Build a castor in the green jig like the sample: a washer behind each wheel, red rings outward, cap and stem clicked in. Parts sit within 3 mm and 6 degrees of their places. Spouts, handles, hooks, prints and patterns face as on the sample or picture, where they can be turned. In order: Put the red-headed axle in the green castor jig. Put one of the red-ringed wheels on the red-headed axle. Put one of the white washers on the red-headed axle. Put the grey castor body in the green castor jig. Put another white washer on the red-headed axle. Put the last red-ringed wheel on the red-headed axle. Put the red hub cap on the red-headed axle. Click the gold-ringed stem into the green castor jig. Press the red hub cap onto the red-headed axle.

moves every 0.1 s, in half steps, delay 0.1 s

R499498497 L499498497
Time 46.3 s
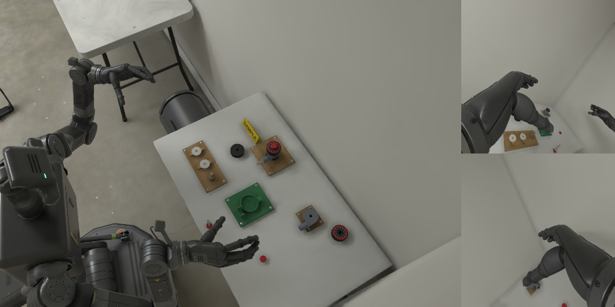C561 R501737326569531565572463441096t515488623i521606624m504606625r487607622l472604602e445805278 L420740442562514422424534445096t515512623i521394624m504394625r487393622l472396602e347816451

Lm500502500
Li498500500m500519499r500511501l500502501
Li496500500m500544485r500542494l502524507
Li495500500m502555462r502564467l506554496
Lm502542456r503552448l507562468
Li498500500m502519468r502525456l504538454
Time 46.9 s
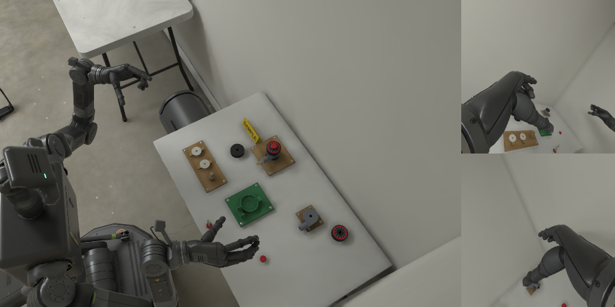C561 R501737326569532565572463441096t515488623i521606624m504606625r487607622l472604602e445805278 L420740442562513422424534445077t515512623i517395624m505447600r488449604l476436606e347816451

Ll502512462
Lm500501494r500500495l500500484
Lm500500496r500499495l501500494
Rm500498500 Ll500500498
Ri498500500m500481499r500489501l500498501 Lm500500498
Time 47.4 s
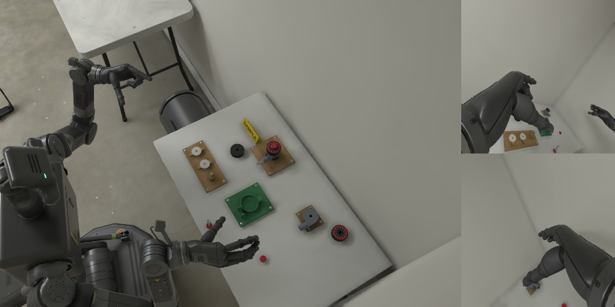C561 R501737326569532565572463441096t515488623i521606624m504606625r487607622l472604602e445805278 L420740442562513422424534445072t515512623i516395624m506457575r490460567l479461560e347816451

Ri496500500m500456485r500458494l502476507
Ri495500500m502444462r502436467l506446496
Rm502458456r503448447l507438468
Ri498500500m502482468r502476456l504462454
Rm501496486l502488462
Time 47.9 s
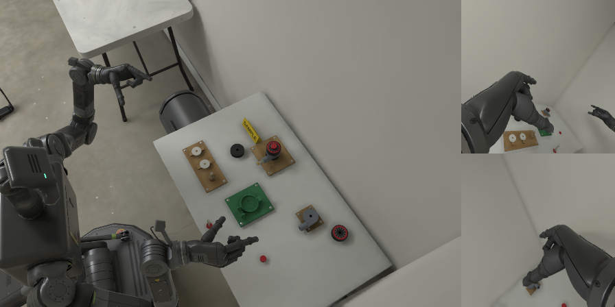C561 R501737326569532565572463441072t515488623i516604624m506545586r490540581l478542587e445805278 L420740442562513422424534445072t515512623i516395624m506457574r490460566l478461560e347816451

Rm500499494l500500484
Rm500500496r500501495l501500494
R496494498m500500497r500500498l500500498 L496492498
R495484497r500500498e492496520 L495484497e490484502
R495470497501500498500r500500498e484486535 L495470497501500498500e485470499
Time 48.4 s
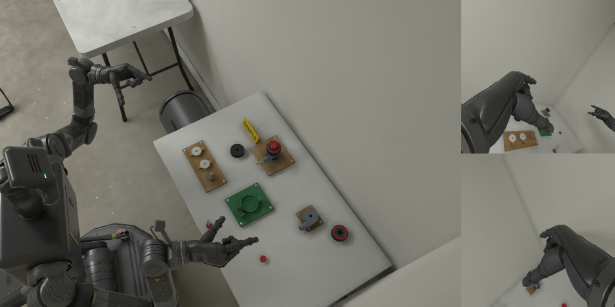C561 R501737326569532565572463441072t515488623i516605624m506544575r490540568l479539560e445804278 L420739442562513422424534445072t515512623i516395624m506457574r490460566l478461560e347816452

R496458495r500500498e477476535 L496460495e481458497
R496450495e478464534 L496452495e482450500
R497442496e482454536 L497442496e484442505
R499444497e481454528 L499444497e487442504
R499448497e482454522 L501448498e488446501
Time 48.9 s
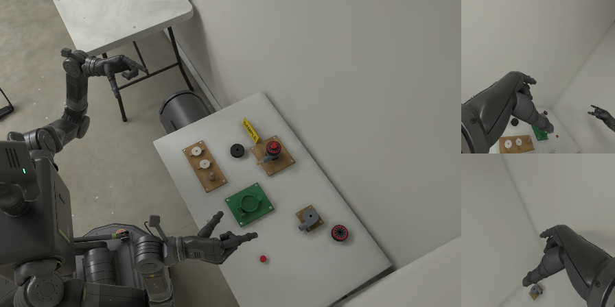C561 R500725325570531565571462441072t515488623i516605624m506544575r490540566l478539560e441797287 L419728442562513422424535446072t515512623i516395624m506457574r490460566l478461560e343805452

R499454497e480458517 L501452498e488450496
R499456497e481458515 L499452497e488450496
R501454498e481456515 L499454497e490450497
R501454498e483456516 L499452497e490450497
R501456498e482458513 L501454498e491452495
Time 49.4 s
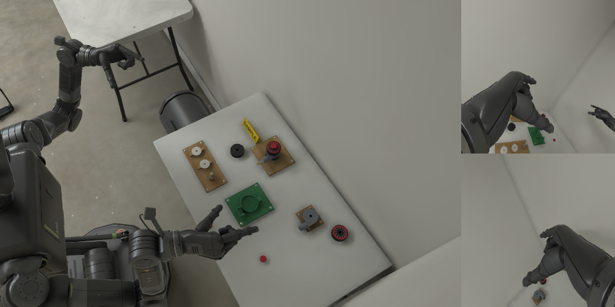C561 R500712326570531565572462441072t515488623i516605624m506544575r490540566l478539560e436783292 L419715442562513422424535446072t515512623i516395624m506457574r490460566l478461560e340789452

R500458496e482458513 L502456496e490452497
R500456496e485456515 L502454496e492452498
R502454496e487456516 L501454498e494452499
R501456498e488456514 L501456498e494452499
R501460498e486458513 L501458498e492454498
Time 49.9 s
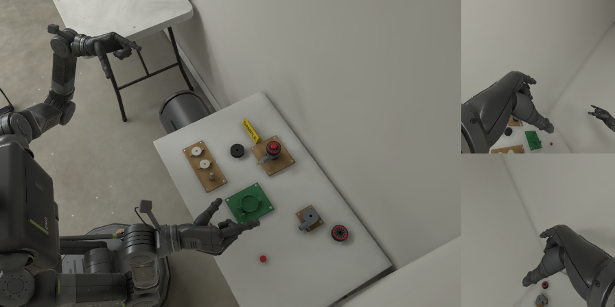C561 R500702326570531565571462441072t515488623i516605624m506544575r490540566l478539560e433774295 L420705442562513422424535446072t515512623i516395624m506457574r490460566l478461560e339779452

R501458498e487458516 L502456496e492454498
R502456496e488456519 L501454498e493452501
R501458498e490456520 L501456498e493452501
R501460498e489458521 L501456498e493454501
R501464498499500502500e486460522 L502462496e493458496
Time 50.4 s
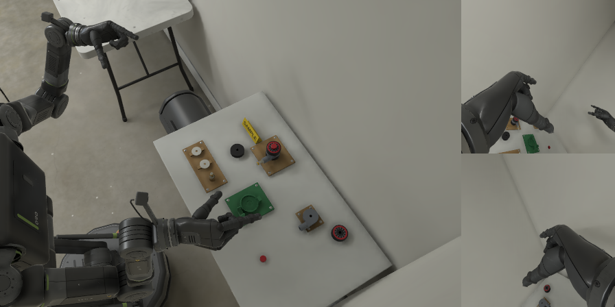C561 R500692326570531565572462441072t515488623i516605624m506544575r490540566l478539560e430764299 L420694442562513422424535446072t515512623i516395624m506457574r490460566l478461560e337767452

R502474496e482468522 L500472496e491466491
R502484496e484482521 L499484497499500502500e492478494
Re491494518 L499492497e494490499
R499498497
hold
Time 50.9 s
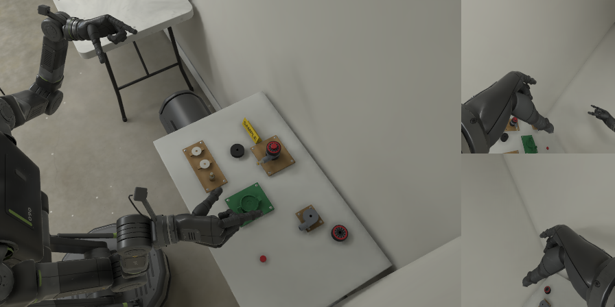C561 R501687326569532565572463441072t515488623i516605624m506544575r490540566l478539560e426757304 L420690442561513422423534445072t515512623i516395624m506457574r490460566l478461560e335760451

hold
hold
B501500501
B506496508
B517488521
B529480537
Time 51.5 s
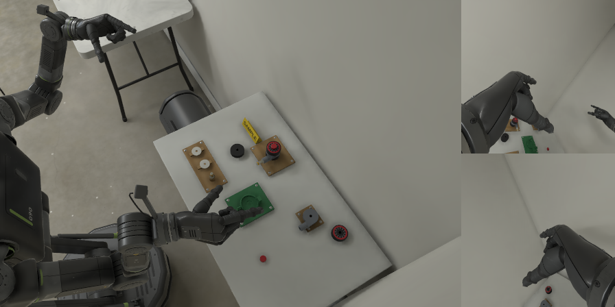C561 R502687328568531566573462443072t515488623i516605624m506544575r490540566l478539560e428757305 L419690443563513423425534444072t515512623i516395624m506457574r490460566l478461560e335760450

B540475549
B546471556
B550469560
B550469562
B545473556
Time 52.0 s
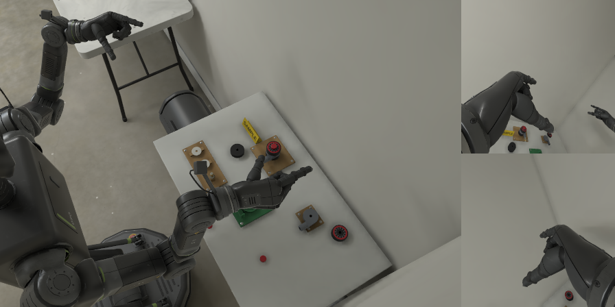C561 R530688351553532578583463458072t515488623i516605624m506544575r490540566l478539560e458757313 L426690447577514438437534430072t515512623i516395624m506457574r490460566l478461560e339760439

B538477547
B529482536
B517488522
hold
hold
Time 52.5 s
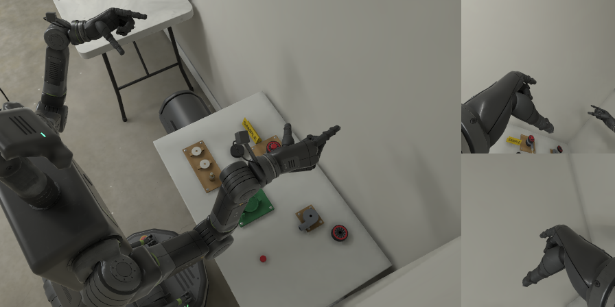C561 R545688372542532585588463471072t515488623i516605624m506544575r490540566l478539560e482757326 L428690452585514449448534422072t515512623i516395624m506457574r490460566l478461560e344760430

hold
hold
hold
hold
hold
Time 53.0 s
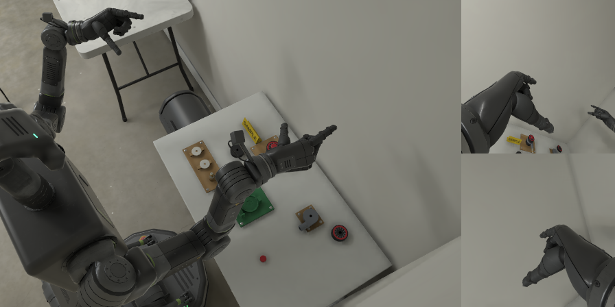C561 R543687372542532585588463470072t515488623i516605624m506544575r490540566l478539560e481757326 L427690453585513449447534422072t515512623i516395624m506457574r490460566l478461560e344760431

hold
hold
hold
hold
E496503
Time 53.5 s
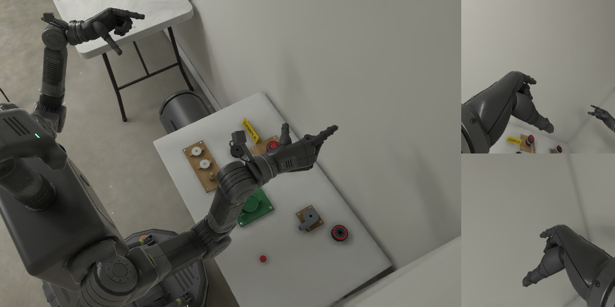C561 R543687372542532585588462470072t515488623i516605624m506544575r490540566l478539560e481757326 L427690453585513449448534422072t515512623i516395624m506457574r490460566l478461560e344760431

E476515
E445533
E415552
E400561
E404559
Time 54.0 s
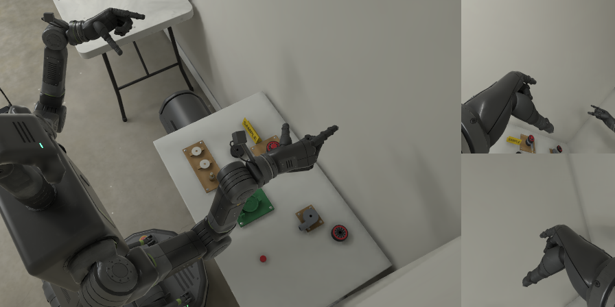C561 R543687372542532585588463470072t515488623i516605624m506544575r490540566l478539560e481757326 L427690452585513449447534422072t515512623i516395624m506457574r490460566l478461560e344760431

E429543
hold
hold
hold
hold
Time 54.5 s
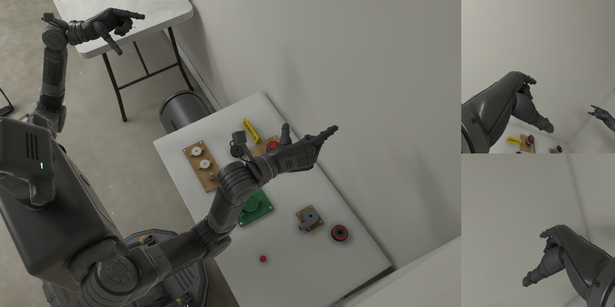C561 R543687372542532585588463470072t515488623i516605624m506544575r490540566l478539560e481757326 L427690452585513449447534422072t515512623i516395624m506457574r490460566l478461560e344760431

hold
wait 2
R509512496499502504500t500505501i500495501e509506482 L510510495501500502500t500495501i500505501
R521530494496504505500t500511501i500489501e518510459 L523528492501500504500t500489501i500511501
R536556490493506510500t500512501i500492501e527518431 L546552486502498509500t500488501i500511501
R548578487492508514500t500506500i500494500e533518408 L562574481503498511500t500487500i500512500
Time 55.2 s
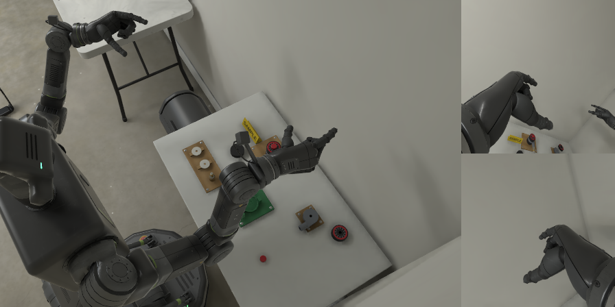C561 R546691371543534584588464469060t515495624i516597625m506544575r490540566l478539560e483758322 L430694452585515449447534422060t515505624i516403625m506457574r490460566l478461560e344761430

R556598485488510519500t500505500i500495500e533514401 L574590476502498513500t500488500i500513500
R559608482485512523500t500504501i500493501m500500499e515514427 L577598472502498515500t500487500i500513500
R556612479485514523500t500502500i500498500e496518457 L576600468503498518500t500486500i500513500
R551612475485514523500 L573602463505498520500t500498500i500502500
R546614472486512521500i499501500 L569600456505498520500t500496500i500505500m500500499r500500499l501499499
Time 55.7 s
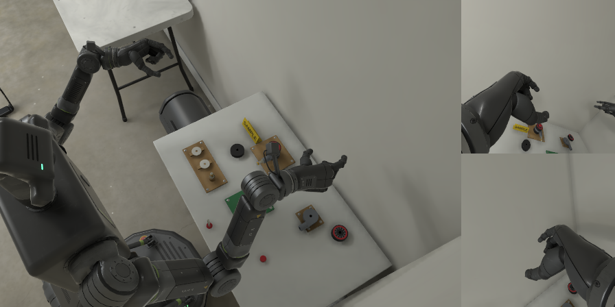C561 R560718367543551574590476464050t515502625i516590626m506544574r490540566l478539560e488763303 L448718446583527451444528422031t515485624i516422625m506457574r490460566l478461560e347768423

R541614468486512521500 L566598446503498520500t500501500i500502500m500499500l501500500
R535616465487512521500m500500501 L562598437503498520500t500497500i500505500
R532616461487512521500e483518472 L558596431505496520500t500496500i499503500m500500501
R527618458486512521500e484518470 L552594423505496520500t500495500
R523618457486512521500e483518472 L545592417505498520500i500504500m500500499
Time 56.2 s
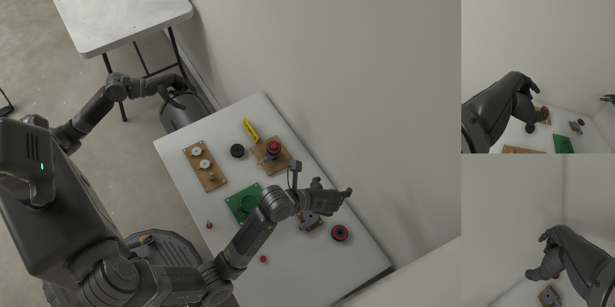C561 R569748359539566563589488457051t515502624i515591626m506544575r490540566l478539560e483768297 L464743432578542453442521422027t515483624i515426625m506456574r490460566l479461560e352775414

R517616455488512519500e480518477 L538588411505498520500t500499500i500501500m501500500
R513616454488512519500e480516477 L532586405505498520500t500497500i500504500m500500499
R509618457486512519500e482512484 L523580400505496520500t500499500i500499500m500500501
R508618465486512519500e484510491 L516576394504498522500e505518424
R512612487492508512500 L507570392504498522500t500501500e494508450
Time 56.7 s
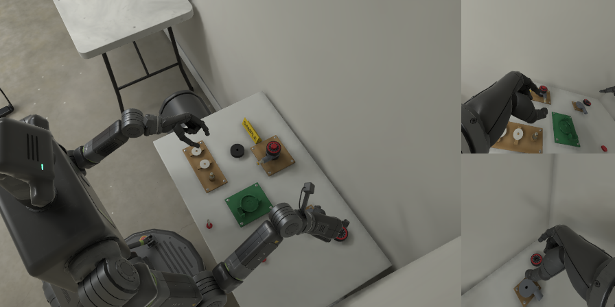C561 R573778347533579551586498449051t515502624i515591626m506544575r490540566l478539560e478772291 L472766408570557457440513421022t515479624i515428625m506457574r490460566l479461560e358783395

R513604506 L497566389504498522500e487504467
R511578514 L486560385504498522500e485502479
R508550515 L479554381504498522500e490500483
R504520509 L474550384503496524500e498500493
L475552386504498522500e506500493
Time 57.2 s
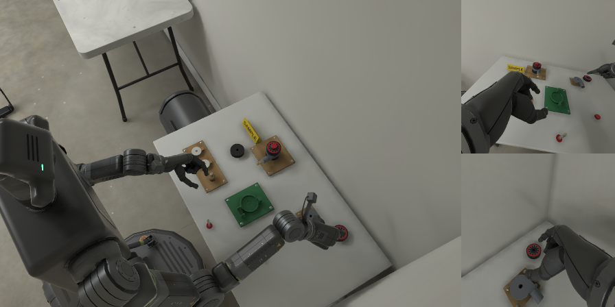C561 R576799348531582549585500447051t515502624i515591626m506544575r490540566l478539560e476774293 L470782379559570460440504420024t515480624i515427625m506456575r490460566l479461560e355784385

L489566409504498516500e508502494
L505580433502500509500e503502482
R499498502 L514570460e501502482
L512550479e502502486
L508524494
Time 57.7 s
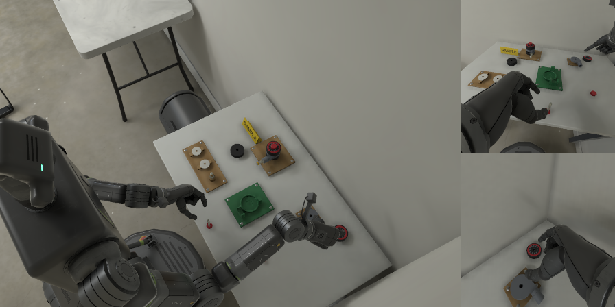C561 R576799348531582549584500446051t515502624i515591626m506544575r490540566l478539560e476774293 L469799361552576462441500419024t515480624i515427625m506456575r490460566l479461560e356785382

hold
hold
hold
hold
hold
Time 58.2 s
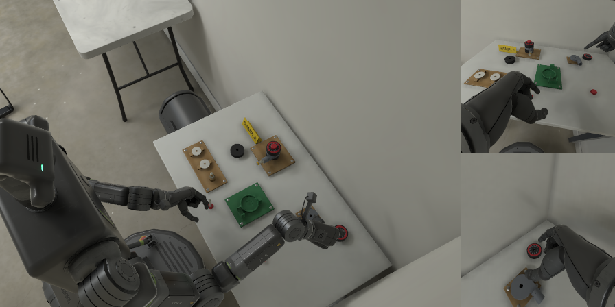C561 R576799348531582549584500446051t515502624i515591626m506544575r490540566l478539560e476774293 L470801360552576462441500419024t515480624i515427625m506456575r490460566l479461560e357785381

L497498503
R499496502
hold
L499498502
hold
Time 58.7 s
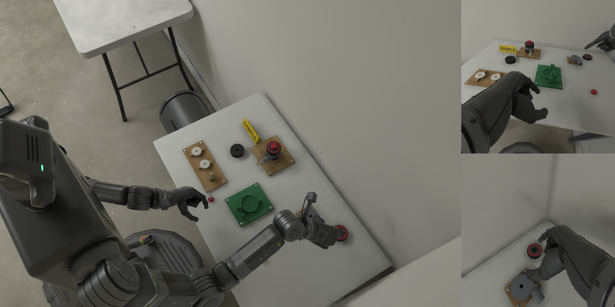C561 R576799348531582549584500446051t515502624i515591626m506544575r490540566l478539560e476774293 L470801361552576462441500419024t515480624i515427625m506456575r490460566l479461560e356785381

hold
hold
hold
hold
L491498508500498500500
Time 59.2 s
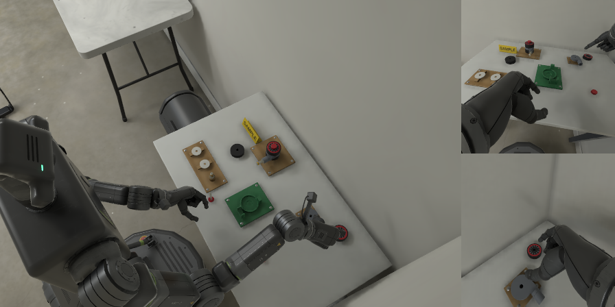C561 R576799348531582549584500446051t515502624i515591626m506544575r490540566l478539560e476774293 L470801361552576462441500419024t515480624i515427625m506456575r490460566l479461560e356785381

L482498518500496500500
L470500531500492500500
L463500539500490500500
L467500536500492500500
L476500526500494500500
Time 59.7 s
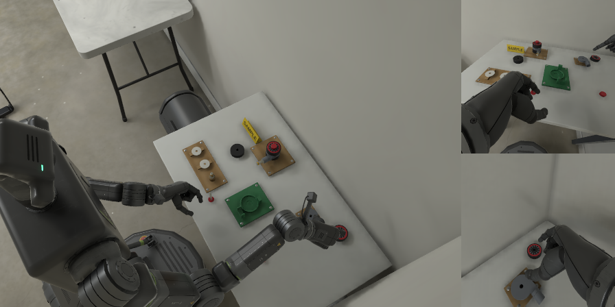C561 R576799348531582549584500447051t515502624i515591626m506544575r490540566l478539560e476774293 L464801367554576465445500416024t515480624i515427625m506456575r490460566l479461560e351784383

L487500515
hold
hold
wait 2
L491500508500498500500e493496508
L482498518500496500500e482492511
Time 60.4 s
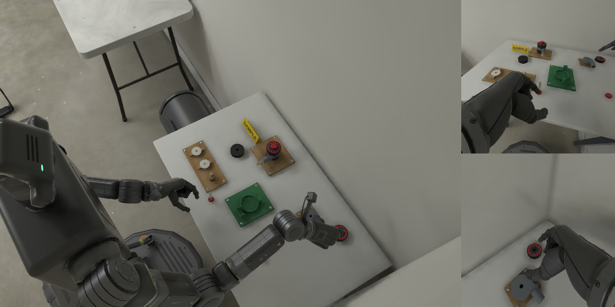C561 R576799348531582549584500446051t515502624i515591626m506544575r490540566l478539560e476774293 L462801369555577466447500415024t515480624i515427625m506456575r490460566l479461560e347783384

L469498528500492500500e467488513
L462498537500490500500
L463500533500492500500
L474500524500494500500
hold
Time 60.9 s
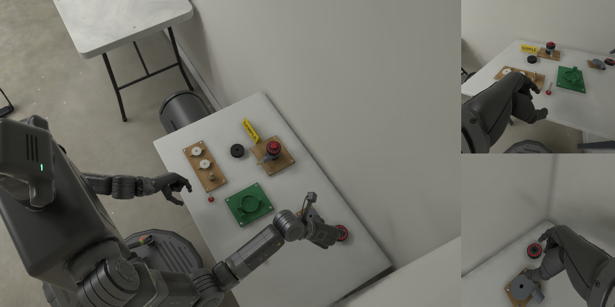C561 R576799348531582549584500446051t515502624i515591626m506544575r490540566l478539560e476773293 L455801376556577469452500412024t515480624i515427625m506456575r490460566l479461560e340780387

L496498505
R500500500
hold
L500500500
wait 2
L500500500
hold
L500500500
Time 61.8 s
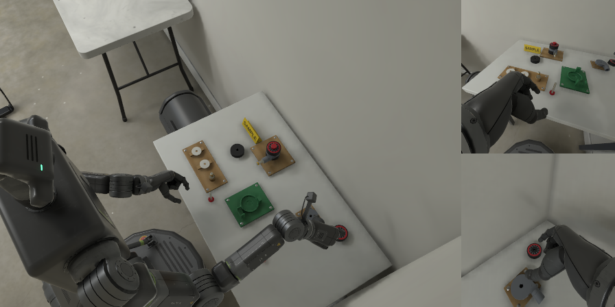C561 R576799348531582549584500446051t515502624i515591626m506544575r490540566l478539560e476773293 L453801377557577470453500412024t515480624i515427625m506456575r490460566l479461560e338779387

L500500500
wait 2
L515498506500498500500
L536498513500496500500
L562498522500494500500
L578500527500492500500e580522498
L570498525500492500500e573518500
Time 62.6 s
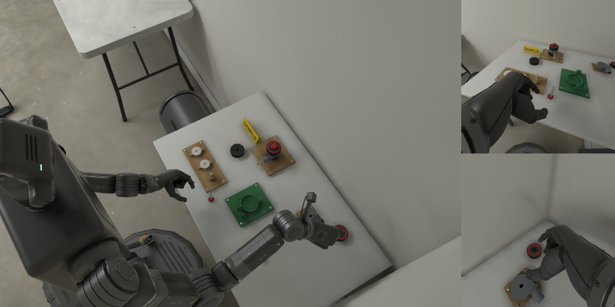C561 R576799348531582549584500446051t515502624i515591626m506544575r490540566l478539560e476773293 L460801379557577471455500411024t515480624i515427625m506456575r490460566l479461560e345782386

L551498519500494500500e554510499
L526498510e528506498
Le511502499
hold
hold
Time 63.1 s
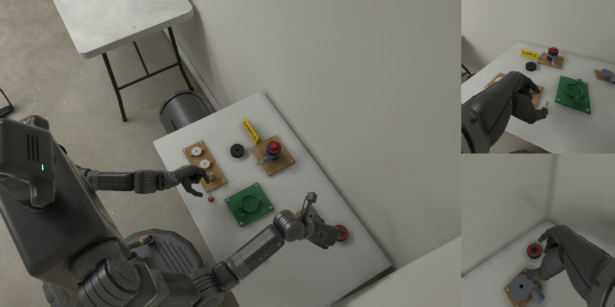C561 R576799348531582549584500446051t515502624i515591626m506544575r490540566l478539560e476774293 L471801383558577474459500409024t515480624i515427625m506456575r490460566l479461560e357784385

hold
hold
hold
L498498501
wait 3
L504512499498498499500t500495500i500505500
L512524495499498498500e506500508
